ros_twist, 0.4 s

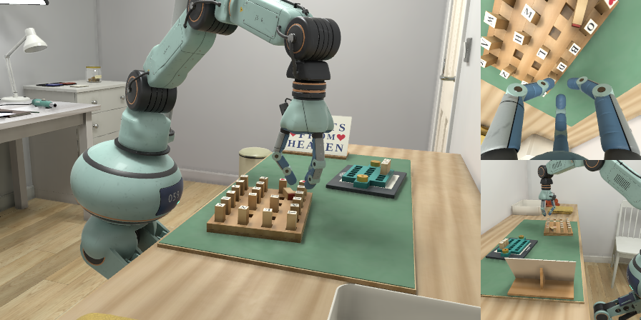R 495 -371 105, 0 0 -100, 98 19 0, 25, tips 0 -20 146, 18 10 147, -17 10 147. Base. Camera 652 -1195 345, -31 92 -24, 94 33 3

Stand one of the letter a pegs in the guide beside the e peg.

twist: {linear: {x: -0.015, y: -0.046, z: -0.055}, angular: {x: 0.01, y: -0.01, z: -0.17}}
gripper: {position: 0.024}
thumb: {thumb_x: 0.000, thumb_y: 0.000, thumb_z: 0.000}
index: {index_x: 0.000, index_y: 0.000, index_z: 0.000}
middle: {middle_x: 0.000, middle_y: 0.000, middle_z: 0.000}
cmd_vel: {linear: {x: 0.000, y: 0.000}, angular: {z: 0.000}}
